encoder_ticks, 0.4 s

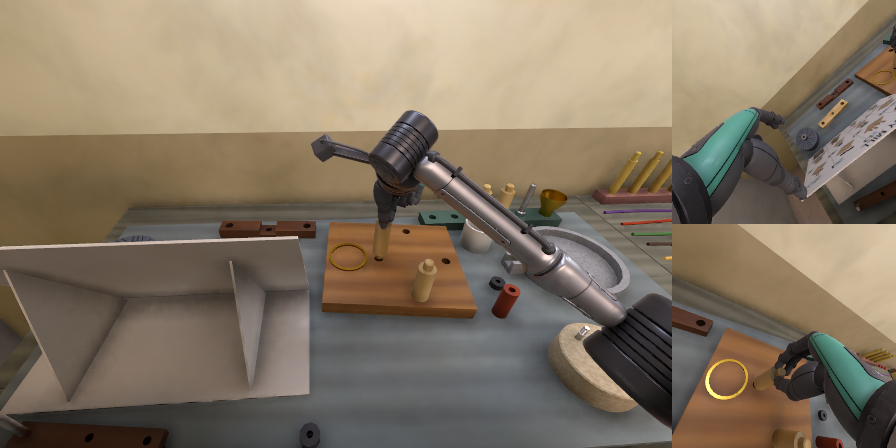R joints 65 28 -48 102 22 -102 63, 592 -128 143, 6 0 -100, 93 -35 6, 7, tips 15 36 124, 24 58 125, 6 56 124, -11 43 56, -22 42 51. L joints 87 63 -20 104 80 -115 19, 441 350 414, 0 0 -100, -99 17 0, 96, tips 15 12 123, 24 -105 124, 6 -106 125, -10 -40 66, -21 -39 60. Torso joints 214. Base. Head -4 29. Camera 162 -6 475, 78 -6 -62, -7 -100 1
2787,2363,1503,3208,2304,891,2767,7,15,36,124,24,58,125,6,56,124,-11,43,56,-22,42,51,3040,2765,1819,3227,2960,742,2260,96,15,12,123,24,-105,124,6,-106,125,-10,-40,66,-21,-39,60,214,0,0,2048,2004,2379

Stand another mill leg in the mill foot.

2776,2365,1500,3206,2297,903,2771,0,18,51,119,21,46,121,6,53,122,-11,43,55,-21,41,51,3040,2765,1819,3227,2960,742,2260,96,15,12,123,23,-106,124,6,-106,125,-10,-41,67,-20,-38,60,214,0,0,2048,2004,2381
